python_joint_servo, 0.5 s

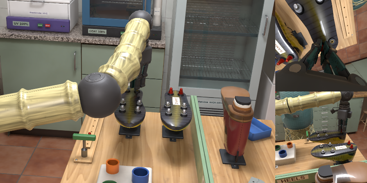R joints 100 -5 98 77 -81 -99 -146, 668 323 188, 0 0 -100, -76 65 0, 8. Torso joints 475. Camera 685 -1071 763, -1 92 -40, 100 3 5
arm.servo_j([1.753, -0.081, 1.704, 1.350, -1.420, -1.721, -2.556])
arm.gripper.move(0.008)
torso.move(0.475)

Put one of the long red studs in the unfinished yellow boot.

arm.servo_j([1.747, -0.078, 1.692, 1.358, -1.422, -1.709, -2.552])
arm.gripper.move(0.006)
